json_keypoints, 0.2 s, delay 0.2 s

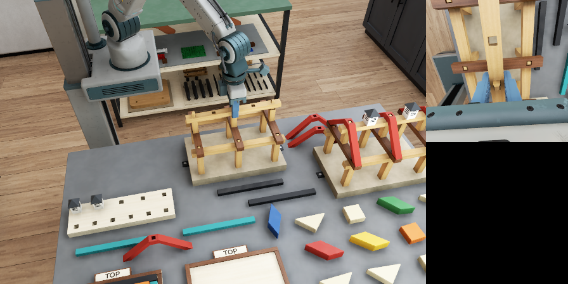R 374 -470 1065, 0 0 -100, -1 -100 0, 22. Base. Camera 169 -1289 1816, 11 68 -73, 98 -20 -4
{"arm": {"points": [373.5, -469.6, 1185.2, 374.2, -449.2, 1065.1, 373.7, -490.9, 1065.3]}, "base": [0.0, 0.0, 0.000]}

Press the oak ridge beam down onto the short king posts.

{"arm": {"points": [373.5, -469.7, 1184.1, 374.3, -442.4, 1064.0, 373.6, -498.0, 1064.2]}}
